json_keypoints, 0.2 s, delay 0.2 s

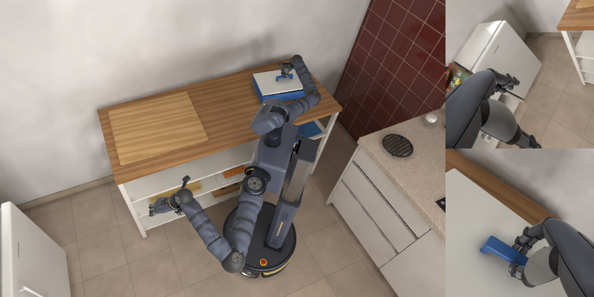R 135 -855 124, -3 3 -100, 53 -85 -4, 17, tips 15 31 124, 24 63 125, 7 63 125, -10 43 56, -22 42 51. L 418 413 243, 0 0 -100, -99 -15 0, 96, tips 15 12 123, 21 -106 124, 4 -106 125, -13 -107 122, -28 -104 102. Base. Camera -34 949 1572, 20 -58 -79, -94 -34 1
{"right": {"points": [139.3, -858.0, 244.0, 125.5, -838.7, 124.9, 145.1, -870.4, 123.3], "thumb": [14.5, 30.8, 124.2], "index": [23.9, 62.9, 125.3], "middle": [6.6, 63.2, 124.9], "ring": [-10.0, 43.0, 55.8], "little": [-21.7, 42.1, 51.3]}, "left": {"points": [417.3, 412.9, 363.0, 360.3, 404.5, 242.8, 475.0, 421.9, 243.2], "thumb": [15.1, 12.0, 123.1], "index": [21.1, -105.7, 124.2], "middle": [4.0, -106.2, 125.3], "ring": [-12.6, -106.9, 121.5], "little": [-28.2, -104.4, 102.2]}, "base": [0.0, 0.0, 0.000]}

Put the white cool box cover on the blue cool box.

{"right": {"points": [133.7, -851.2, 236.4, 127.4, -842.5, 116.3, 139.3, -861.8, 116.4], "thumb": [15.9, 45.4, 119.9], "index": [22.8, 56.2, 123.4], "middle": [6.4, 56.4, 122.8], "ring": [-10.1, 43.3, 55.5], "little": [-21.1, 41.2, 52.0]}, "left": {"points": [417.5, 413.4, 362.8, 360.5, 404.9, 242.6, 475.1, 422.4, 242.9]}, "base": [-0.3, 0.0, 0.000]}
